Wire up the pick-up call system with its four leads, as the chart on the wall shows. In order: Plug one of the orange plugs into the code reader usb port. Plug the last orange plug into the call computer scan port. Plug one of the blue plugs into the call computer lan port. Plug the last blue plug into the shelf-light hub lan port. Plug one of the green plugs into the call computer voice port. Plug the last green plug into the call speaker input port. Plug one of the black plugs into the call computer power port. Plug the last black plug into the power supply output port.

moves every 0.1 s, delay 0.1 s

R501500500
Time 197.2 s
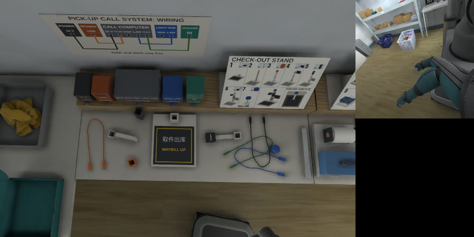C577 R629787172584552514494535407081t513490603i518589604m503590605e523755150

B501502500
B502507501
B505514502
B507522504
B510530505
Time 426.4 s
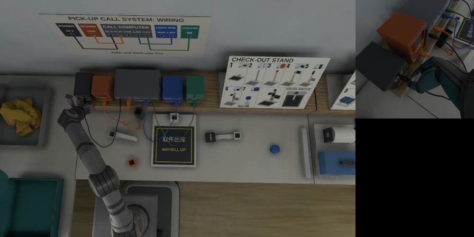C577 R393789331448570549583554513008t513527603i513558606m506537555e441724243

R508475457512492481500i500499500m500499506
R507475456511492480500m499500505
R508476456510492480500i500499500m499500503
R507476457509492480500
R508476457509492479500m500500501
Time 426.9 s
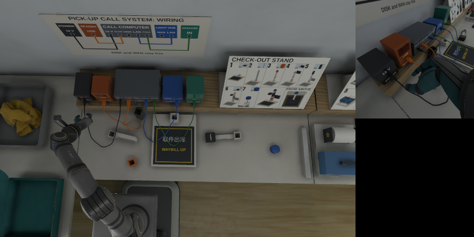C577 R396779313460573555592527529015t512520604i513559606m505536561e441711227

R507477459507492480500
R507478462506492481500
R505485473504494487500
hold
R501497495500499497500
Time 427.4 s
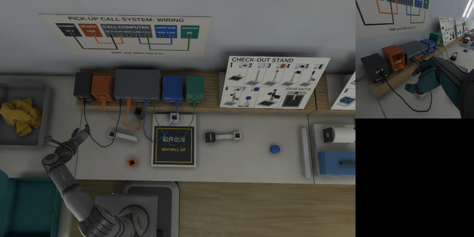C577 R399771298472576559591501541015t512520605i513559606m505536562e443705213

hold
hold
hold
hold
hold
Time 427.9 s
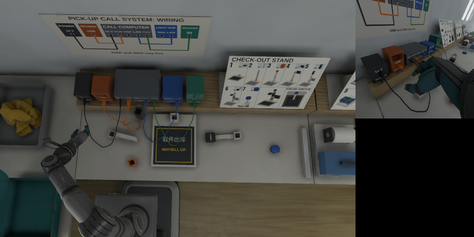C577 R399771298474577559591500541015t512520605i513559606m505536562e443705212

hold
hold
hold
hold
hold
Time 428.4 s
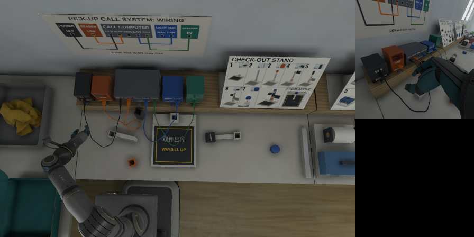C577 R399771298474577559591500541015t512520605i513559606m505536562e443705212

done
